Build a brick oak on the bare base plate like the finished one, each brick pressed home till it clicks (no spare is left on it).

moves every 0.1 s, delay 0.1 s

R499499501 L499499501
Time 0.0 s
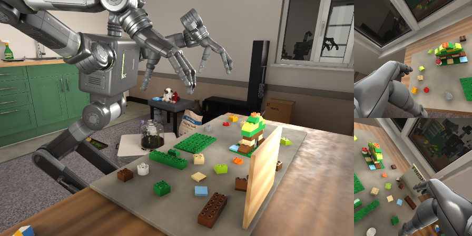C518 R493525391500600500598500479096t515488623i521606624m504606625r487607622l472604602e392473405 L538526493500600500402500521096t515512623i521394624m504394625r487393622l472396602e521491577

B501500496
B503499484
B506498467
B509497452
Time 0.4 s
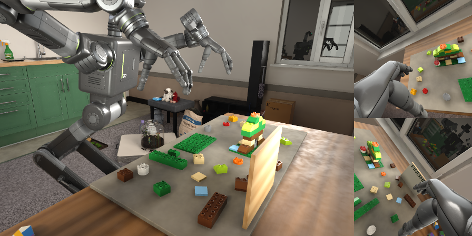C518 R487524387500600500597500475096t515488623i521606624m504606625r487607622l472604602e387473406 L538526487500600500403500525096t515512623i521394624m504394625r487393622l472396602e525491571

R500499500 B512496441
B513495434
B514495429
B514495428
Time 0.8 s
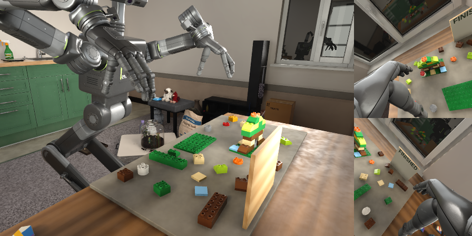C518 R464525373500600500590500457096t515488623i521606624m504606625r487607622l472604602e369473410 L532526462500600500410500543096t515512623i521394624m504394625r487393622l472396602e535491547

B513496433
B511496441
B509497453
B506498468
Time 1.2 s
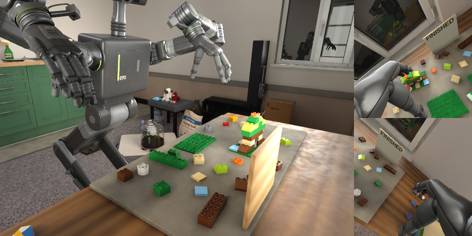C518 R441525364500600500581500442096t515488623i521606624m504606625r487607622l472604602e354473418 L523526440500600500419500558096t515512623i521394624m504394625r487393622l472396602e541491524

B503499484
hold
hold
hold
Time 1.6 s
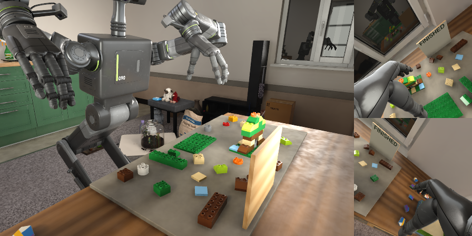C518 R437524364500600500580500440096t515488623i521606624m504606625r487607622l472604602e351473419 L521526437500600500420500560096t515512623i521394624m504394625r487393622l472396602e542491520

hold
hold
hold
R499499502501501499500
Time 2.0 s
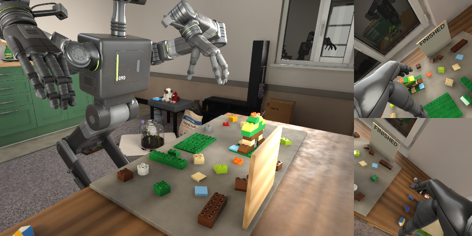C518 R437525363500600500580500440096t515488623i521606624m504606625r487607622l472604602e351473419 L521526437500600500420500560096t515512623i521394624m504394625r487393622l472396602e542491520

R499500502503502498500
R498502501505504497500e496512496
R497505501508506496500e494519493
R498507502511508494500e493524491
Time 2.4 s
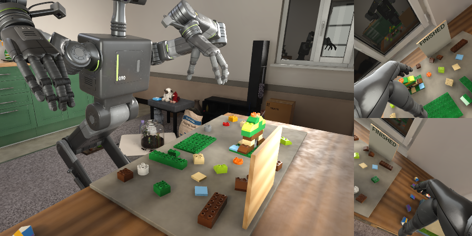C518 R436526364504600507576501435096t515488623i521606624m504606625r487607622l472604602e350477418 L521526437500600500420500560096t515512623i521394624m504394625r487393622l472396602e542491520

R500508503514509493500e494527489
R502511505517510493500e495532487
R506513506519511493500e499537484
R511513508521510494500e503539482
